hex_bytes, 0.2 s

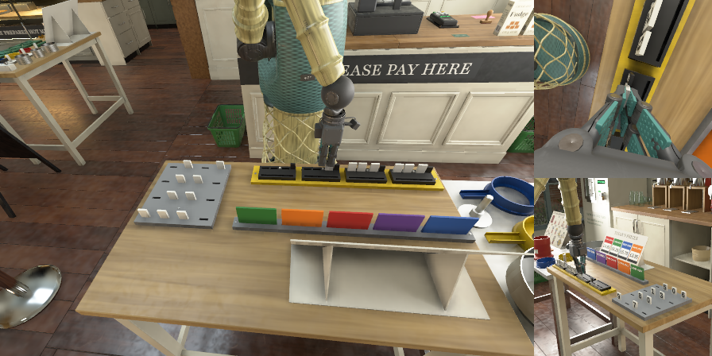R 166 544 640, -2 100 -2, -10 -3 -99, 5. Base. Camera 1408, -4 69 72, 100 6 0

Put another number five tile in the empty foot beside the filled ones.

7EE81F7FF843830805FFF7FF800803
